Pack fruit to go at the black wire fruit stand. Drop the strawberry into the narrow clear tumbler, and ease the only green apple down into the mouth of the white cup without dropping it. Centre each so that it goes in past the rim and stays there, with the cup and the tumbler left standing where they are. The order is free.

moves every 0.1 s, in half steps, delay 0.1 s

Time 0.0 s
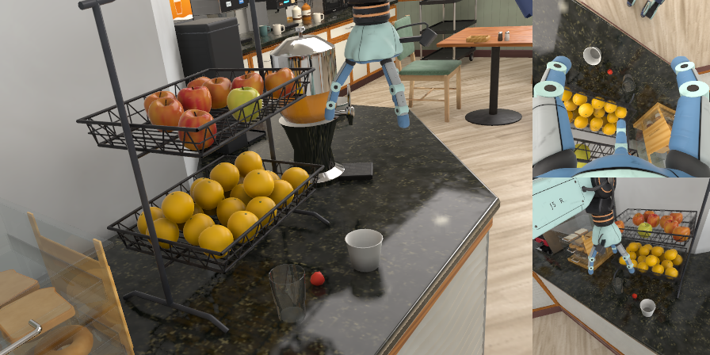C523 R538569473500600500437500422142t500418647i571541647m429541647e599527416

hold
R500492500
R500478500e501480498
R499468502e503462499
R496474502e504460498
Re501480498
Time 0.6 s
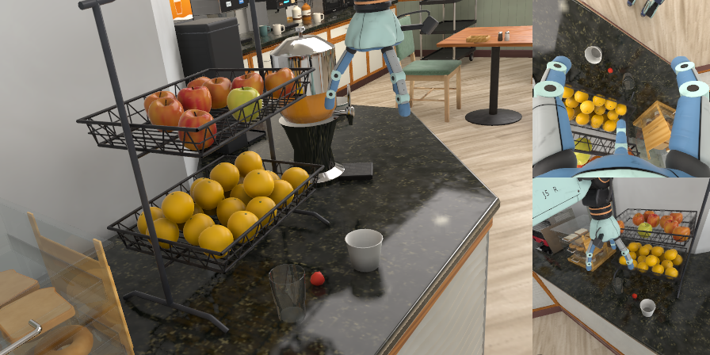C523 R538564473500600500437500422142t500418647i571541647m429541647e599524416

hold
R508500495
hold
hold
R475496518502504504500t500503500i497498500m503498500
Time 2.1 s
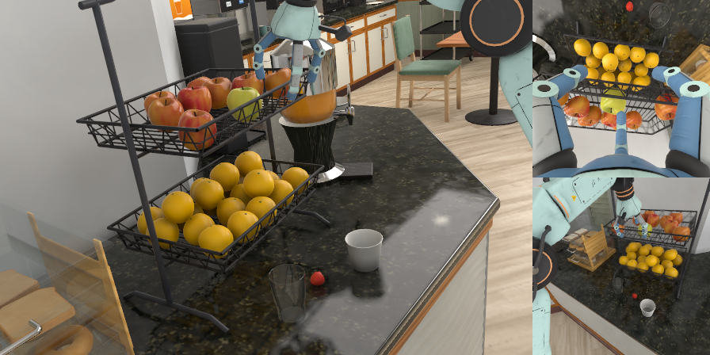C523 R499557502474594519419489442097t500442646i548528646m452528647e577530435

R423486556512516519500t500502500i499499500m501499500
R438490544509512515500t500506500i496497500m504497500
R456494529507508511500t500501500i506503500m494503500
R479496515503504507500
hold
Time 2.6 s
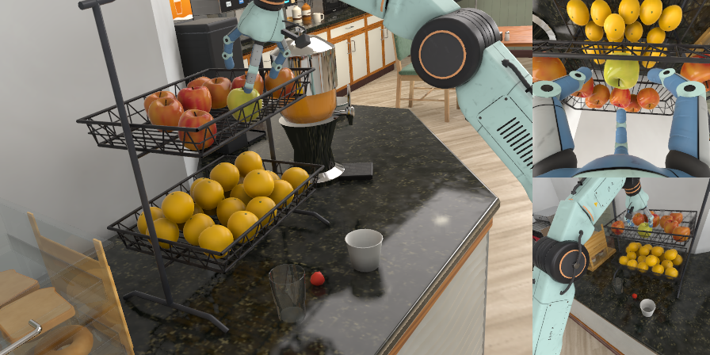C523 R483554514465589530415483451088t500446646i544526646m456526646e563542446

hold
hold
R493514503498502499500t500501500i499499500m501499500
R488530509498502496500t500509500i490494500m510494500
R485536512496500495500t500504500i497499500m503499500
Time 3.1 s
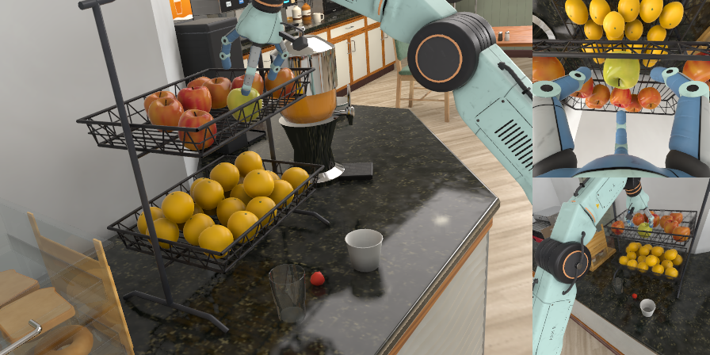C523 R482556514465589530414482452091t500446646i546527646m454527646e562543447

R487534511496500495500t500512499i486492499m514492499
R490530508496500495500t500498500i503502500m497502500
R490528508496500495500
R490528508
R491526506498500496500t500498500
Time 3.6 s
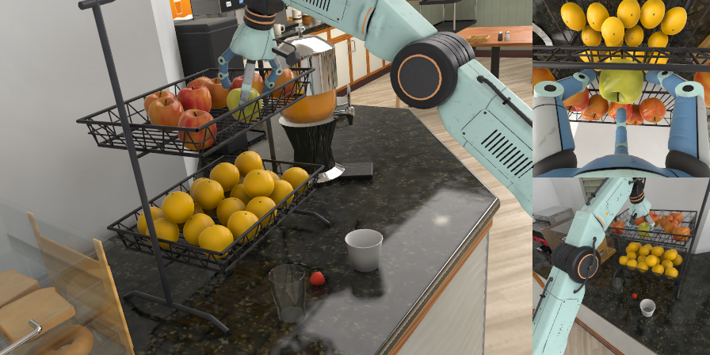C523 R478565517469591526414484452082t500450647i542525646m458525646e556550452

R496512502
hold
R500500500
hold
hold
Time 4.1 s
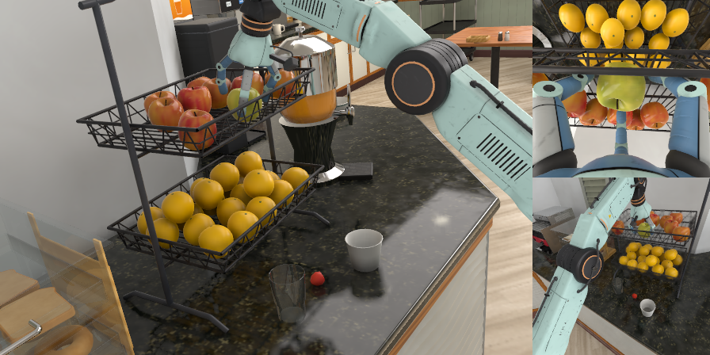C523 R478567518470592526413485452086t500449647i544526646m456526646e554553453

Rt500505500i496497500m504497500
hold
Rt500505500i496497500m504497500
Rt500505500i496498500m504498500
Rt500505500i496498500m504498500
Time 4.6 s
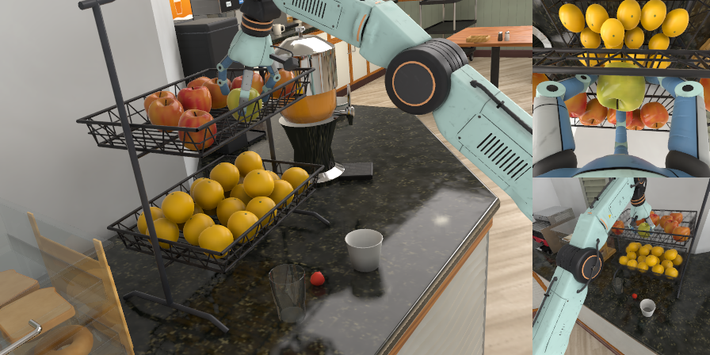C523 R478567518470592526413485452076t500454647i540523646m460523646e554552453

Rt500505500i496498500m504498500
Rt500500501i500500501m504498500
Rt500499500m504498500
Rm504498500
Rt500504499i496498499
Rt500511498i487493497m511494497
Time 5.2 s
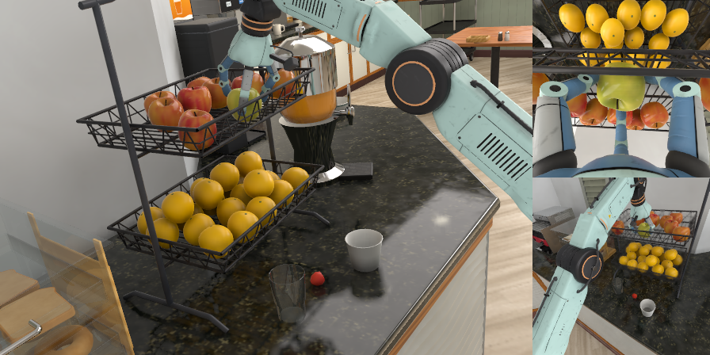C523 R478567518470592526413485452070t500456647i539523647m465520647e554552453

Rt500517496i480488494m519489494
Rt500518495i478487493m522488492
Rm521488493
hold
Rt500516496
hold
R500496500
R503476499504500505500
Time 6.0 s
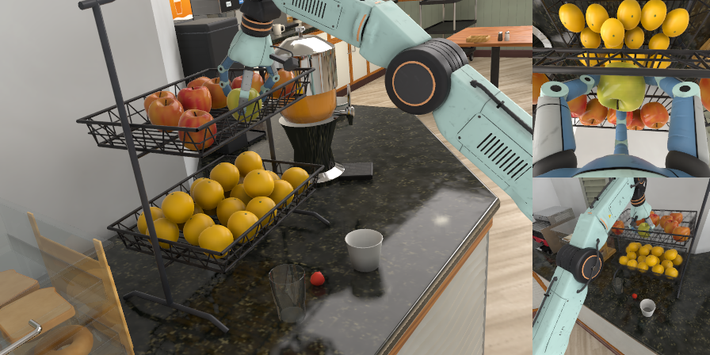C523 R478567518470592526413485452065t500460646i537522646m467519646e554552453

R507452497509500512500
R515432491512500515500
R524430484512500512500
R545434473
R567442464
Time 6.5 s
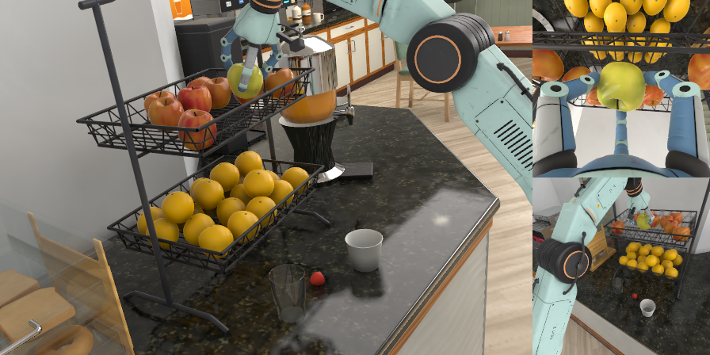C523 R481553515462586533415481451065t500460646i537522646m467519646e561543447

R587462457497500498500
R597486456493500493500
R600504460490500489500
R596518465489500487500
R589538473488500485500
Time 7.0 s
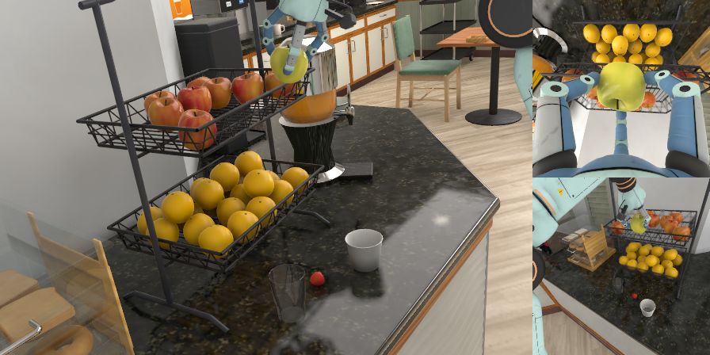C523 R506548504466590528414483452065t500460646i537522646m467519646e582527432

R577560482488500485500
R557582495489500487500
R535594508489502487500
R524602515488502488500
R520604517490500489500
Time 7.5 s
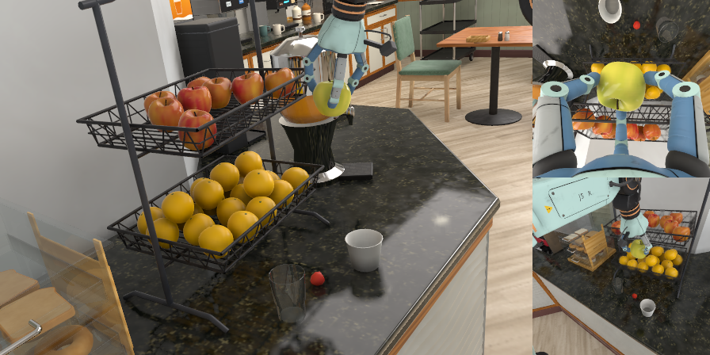C523 R523569502477595519412488454065t500460646i537522646m467519646e592523424

R521602515493500489500
R521602515493500489500
R519606514490500489500
R518604516490500489500
R518606516492500490500
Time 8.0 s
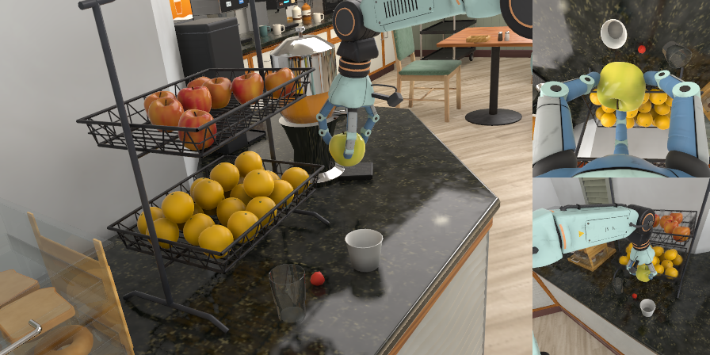C523 R528598506486599510411493454065t500460646i537522646m467519646e589525430

R518602513492500490500
R517598510492500490500
R513592510492502490500
R509572508495502492500
R506548506498500496500
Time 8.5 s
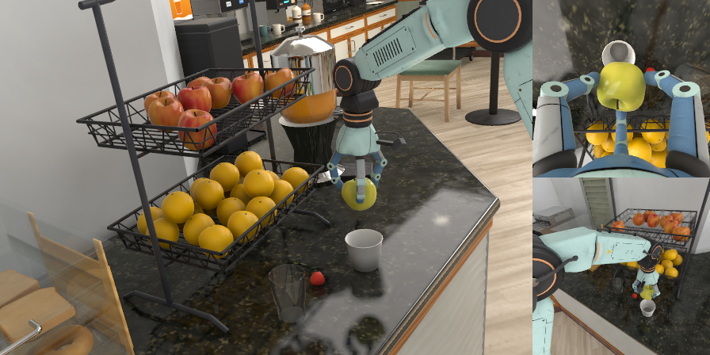C523 R533625509495600503411497455065t500460646i537522646m467519646e582530441

R504522500
R503506499498500499500
hold
hold
R499520502503500499500
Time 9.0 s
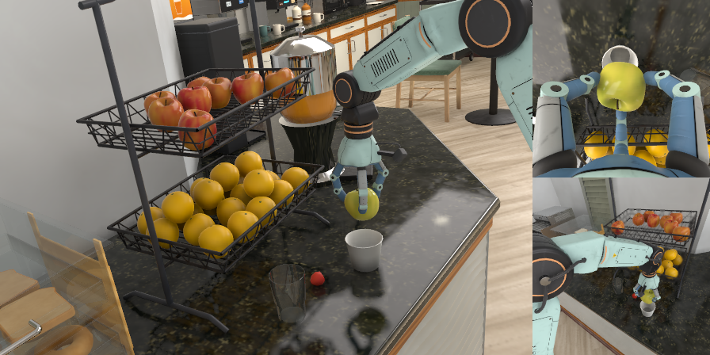C523 R533630510497600501411498455065t500460646i537522646m467519646e580532444

R501544503
R502560501
R502564501
R502554501
R500540500
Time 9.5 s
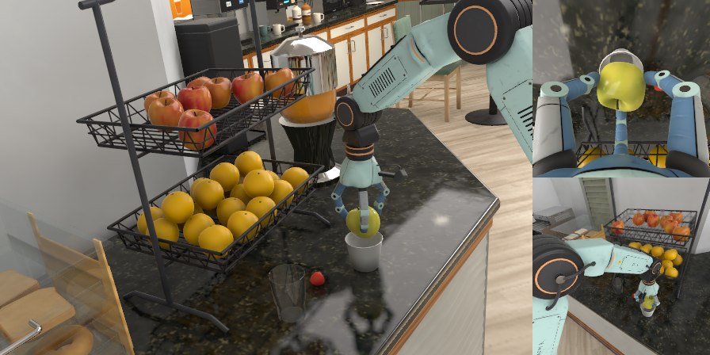C523 R533643510497600502411498455065t500460646i537522646m467519646e578535448

R501532498
R501528498
R500514500
R500504500
hold
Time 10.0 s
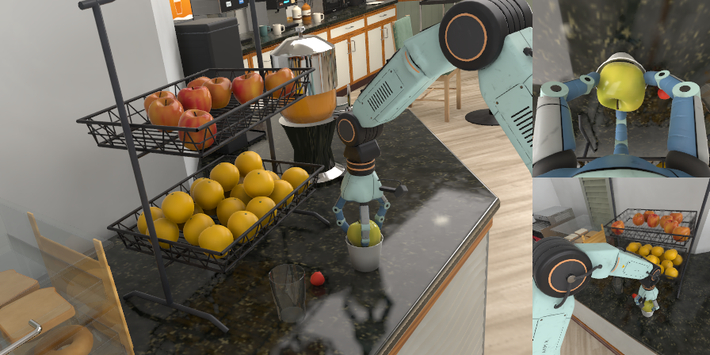C523 R533650510497600502411498455065t500460646i537522646m467519646e575538451

hold
hold
R500502500
R500506500
R500508500
R500506500
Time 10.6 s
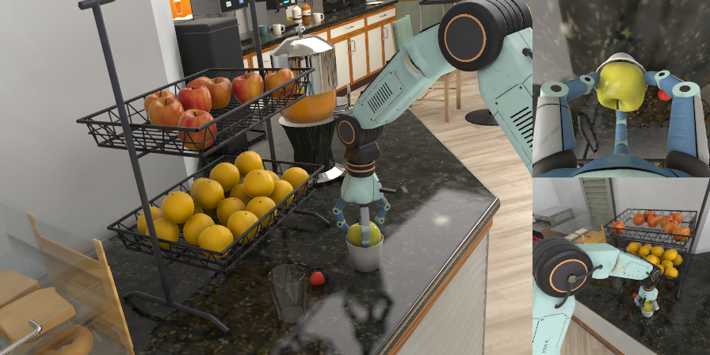C523 R533652510497600502411498455065t500460646i537522646m467519646e575538451

R500498500
hold
Ri479488494m521490493
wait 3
Rt500514497i482490496m518491495
Rt500506499i492496499m508496498
R500498500t500499500i501500500m499500500
Rt500497500i502501500m498501500
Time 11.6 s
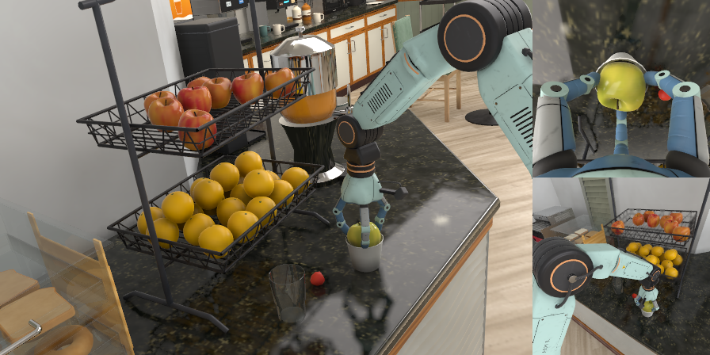C523 R533651510497600502411498455066t500459646i537522647m466520646e575538451

Rt500496500i504502500m496502500
Rt500494500i504502500m493504500
Rt500496500
Ri501500500m496502500
hold
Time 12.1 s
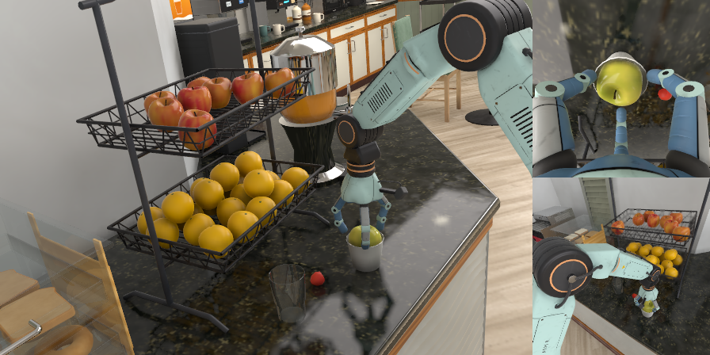C523 R533651510497600502411498455079t500453646i542525647m459524646e575538451

hold
R500476500500496500500
R498450499500490500500
R491428495498484499500
R478422486499478497500
R451448472499476497500
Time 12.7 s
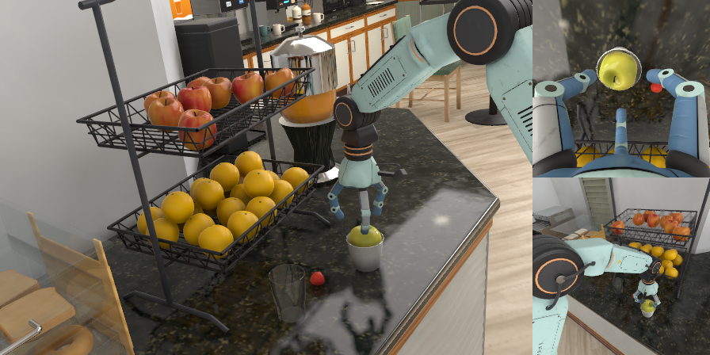C523 R532639510497600502415499447080t500452646i542524647m459524646e577535448

R425482458499478497500
R417514456498480499500
R420534458498478499500
R433550464498478499500
R446560469498482499500
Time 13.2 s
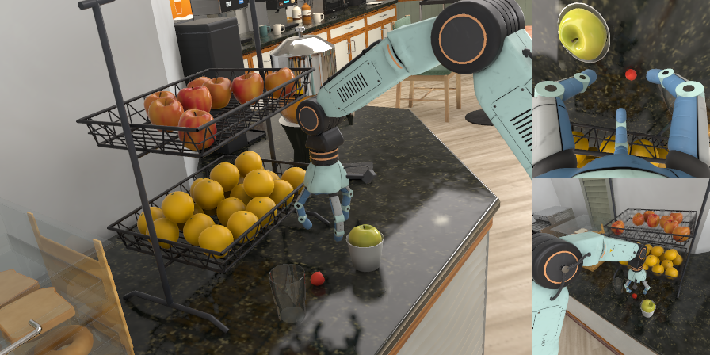C523 R513640499499600501428500430080t500452646i542524647m459524646e570537445

R465552481498488499500
R477540488500490500500
R490520494
R499506497
hold
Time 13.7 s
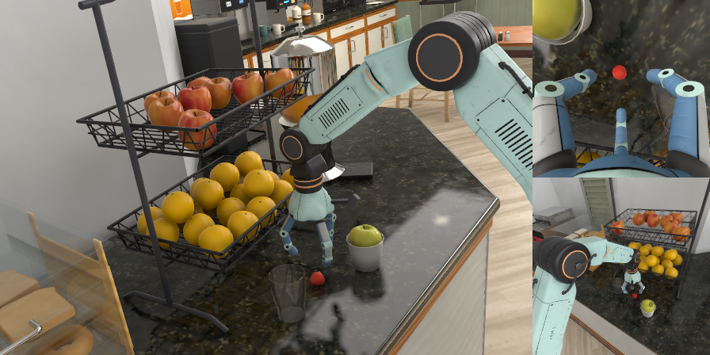C523 R505650495500600500435501424080t500452646i542524647m459524646e562543447

hold
R499522502t500506500i495497500m505497500
R498542503499500502500t500512500i490494500m510494500
R498552503t500512500i490494500m510494500
R501550503t500501500i499499500m501499500
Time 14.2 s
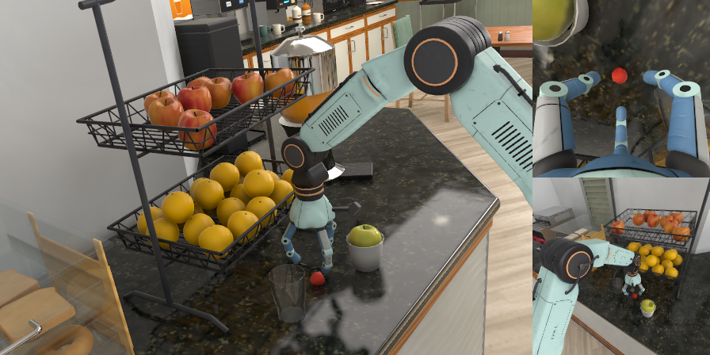C523 R505656495500600500435500424065t500461646i536521647m465520646e561544448

R500544500t500505499i493496498m507496499
R500536500500500500500t500503500i496498500m504498500
R500532500t500506499i493496499m507496499
R500528500t500501501i499499501m501500501
R500516500t500505499i494496498m506497498
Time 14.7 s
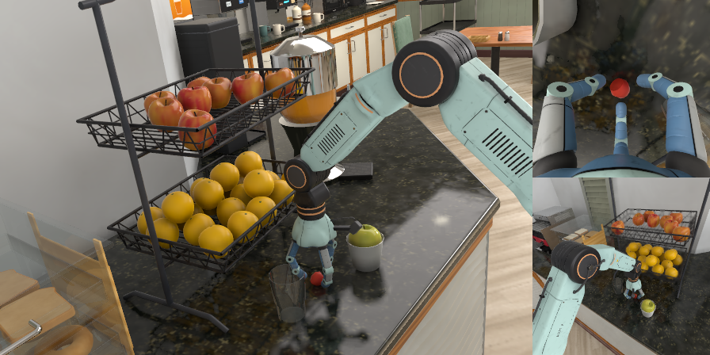C523 R505667496500600500435500424049t500467646i529516646m472516646e557549452

R500506500t500499501i501501501m499501501
hold
hold
Rt500505500i496498500m504498500
Rm504497500
Rt500505500i495497500m504497500
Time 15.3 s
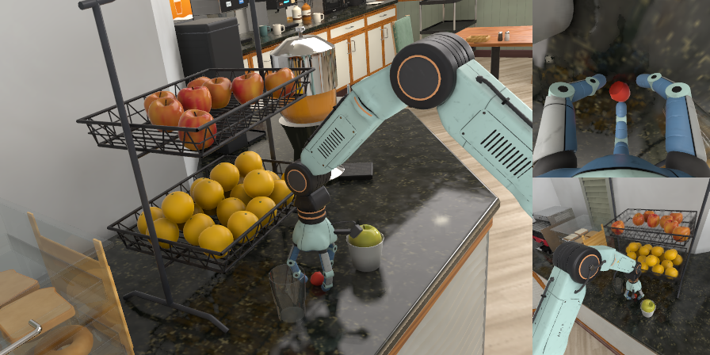C523 R505668496500600500435500424049t500468647i528516647m472516647e556550452

Rt500505500i496497500m504497500
Rt500505500i496497500m504498500
Rt500505500i495497500m504498500
Rt500505500i495498500m504498500
Rt500505500i495498500m504498500
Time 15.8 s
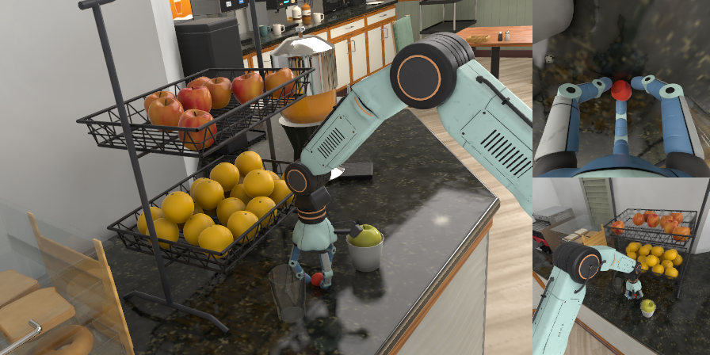C523 R505668496500600500435500424032t500477647i521512647m479512647e556550452

Rt500505500i495497500m502499500
Rt500502499i496498498m504498498
Rt500505497i492495496m508495496
Rt500507496i490494494m511494495
Rm510494496
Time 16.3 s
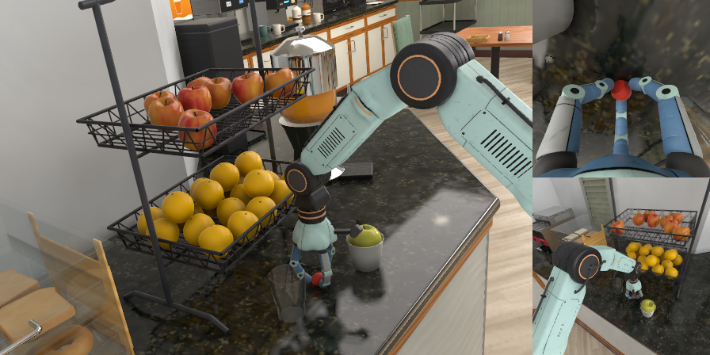C523 R505668496500600500435500424027t500479647i518510647m481511647e556550452

hold
Ri491496496
Rt500507497m509494496
hold
R500488500i490495496m510494495
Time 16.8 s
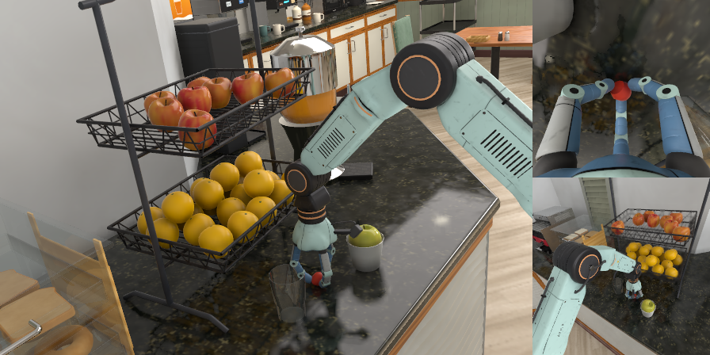C523 R505668496500600500435500424025t500480646i518510646m481511646e556550452

R500468500t500508497
R498444496
R492424486500498500500
R484418472
R474424458498496499500
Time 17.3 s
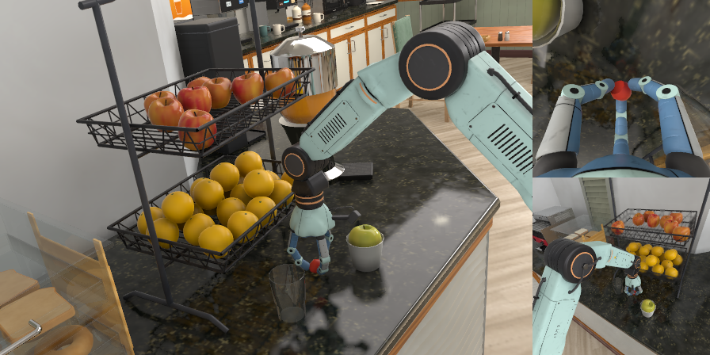C523 R504657494499600500436500423025t500480646i518510646m482511646e560545448

R465432446
R461440441
R460452438500498500500
R460474435
R465492443498498499500
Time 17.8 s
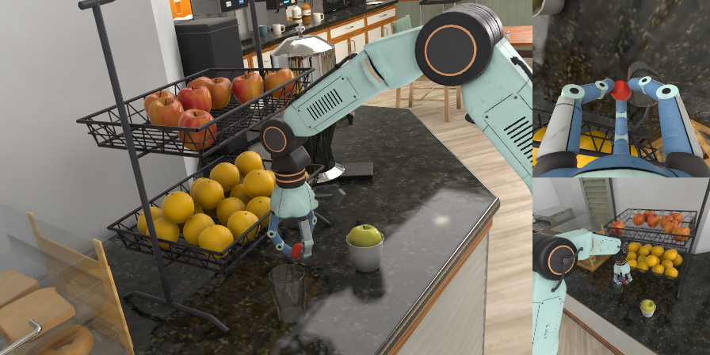C523 R496639480500600500437500422025t500480646i518510646m482511646e562539438

R474506458
R484510476500498500500
hold
R498502499
hold
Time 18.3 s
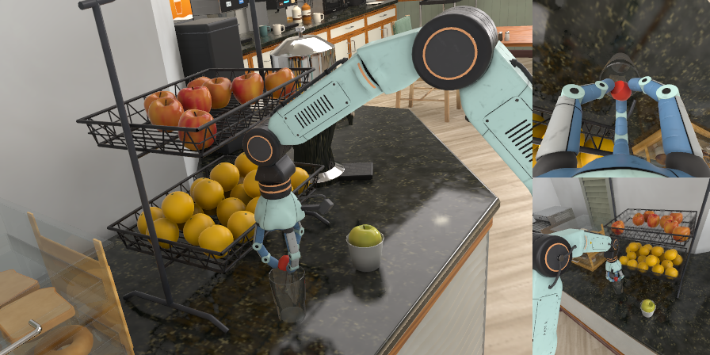C523 R489639470500600500439500421025t500480646i518510646m482511646e559539435

hold
Rt500504498i494498498m505497498
R502498501t500501500i499500500m501500500
Rt500498500i502501500m498501500
R501492498t500496500i504502500m497502500
R505470496t500489500i509505500m491505500
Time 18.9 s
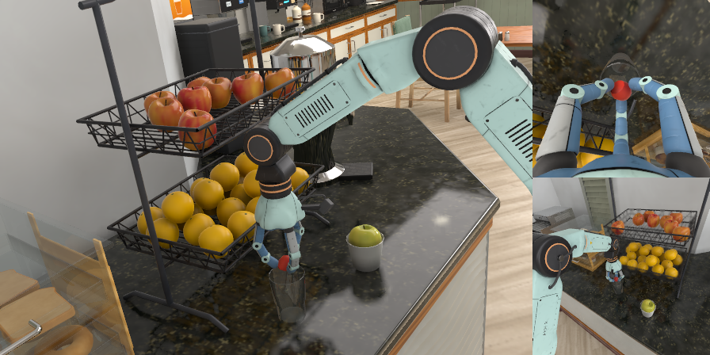C523 R490639470500600500439500421028t500479647i519511647m480512647e559539435

R509442494t500480500i516510500m483509500
R515418491t500484500i513508500m487507500
R518408490
R514422492
R509448494
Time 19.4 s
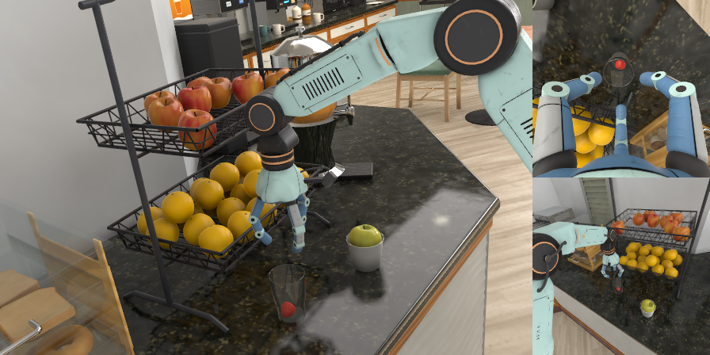C523 R493622468500600500439500421064t500460647i534520647m466520647e566534431

R504474498
R500490500
hold
hold
hold
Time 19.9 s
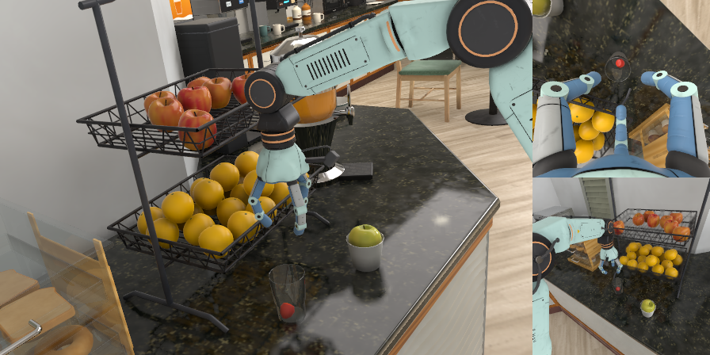C523 R494615468500600500439500421065t500459646i535520647m465520647e569532430

hold
hold
hold
hold
hold
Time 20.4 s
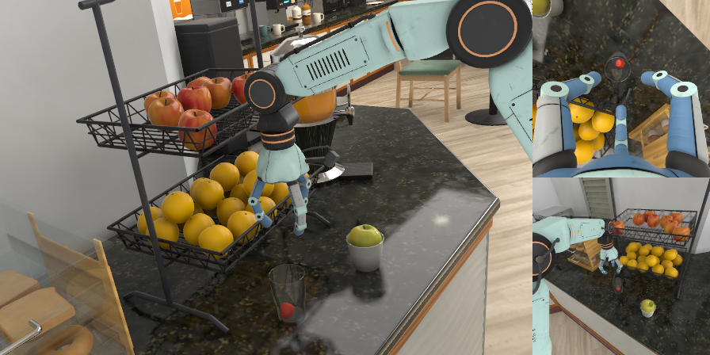C523 R494615468500600500439500421065t500459646i535520647m465520647e569532430

hold
hold
hold
hold
hold
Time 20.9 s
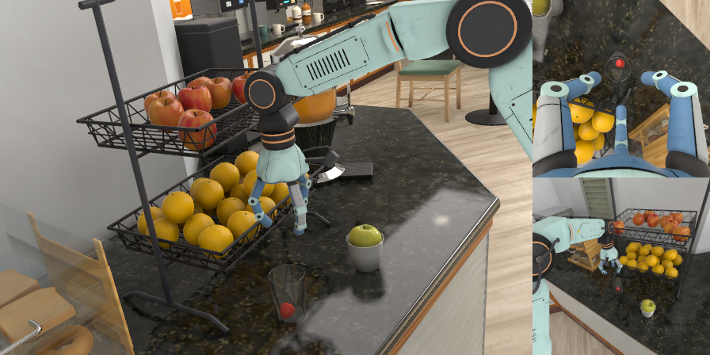C523 R494615468500600500439500421065t500459646i535520647m465520647e569532430

done
